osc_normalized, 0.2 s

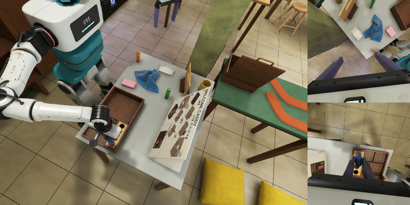R 480 -390 138, -1 0 -100, -100 -1 1, 27. L 440 340 339, 0 0 -100, -50 -87 0, 128. Base. Camera 712 -567 935, -13 50 -86, 91 41 10

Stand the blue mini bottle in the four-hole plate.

[0.001, 0.005, -0.031, 0.000, 0.000, 0.000, 0.66, 0.000, 0.000, 0.000, 0.000, 0.000, 0.000, -1.00, 0.000, 0.000, 0.000]
